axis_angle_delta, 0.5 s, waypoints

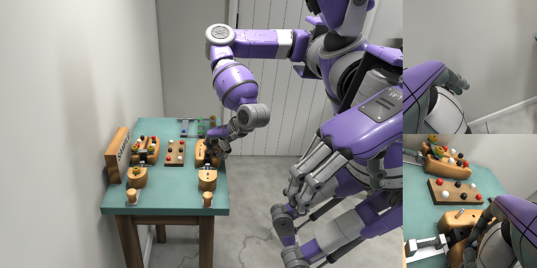R 398 -28 36, 4 -4 -100, 71 -70 6, 3, tips 18 34 106, 19 59 108, 6 44 63, -10 43 56. L 269 441 332, 0 0 -100, -98 -18 0, 96, tips 15 12 123, 21 -106 124, 4 -106 125, -13 -107 122. Base. Camera 438 709 573, 1 -85 -52, -100 -1 0

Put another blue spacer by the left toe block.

right position: 0.0 0.0 0.0; gripper: 1.3; thumb: 0.0 -0.7 0.2; index: -0.1 0.7 0.0; middle: 0.0 -0.2 0.7; ring: 0.0 -0.2 0.5
left position: 0.0 0.0 0.0
base: 0.0 0.0 0.0
